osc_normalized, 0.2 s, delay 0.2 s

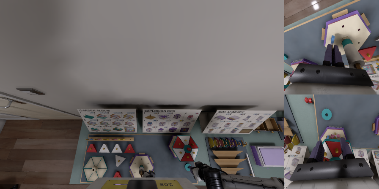R 22 -337 214, 0 0 -100, -25 97 0, 48. L -47 -46 118, 0 0 -100, 50 87 0, 5. Base. Head 0 69. Camera 216 0 995, 36 0 -93, 0 -100 0

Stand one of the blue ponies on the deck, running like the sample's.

[0.000, 0.000, 0.000, 0.000, 0.000, 0.000, -0.01, 0.000, 0.000, 0.000, 0.000, 0.000, 0.000, 0.49, 0.000, 0.000, 0.000, 0.000, 0.000]
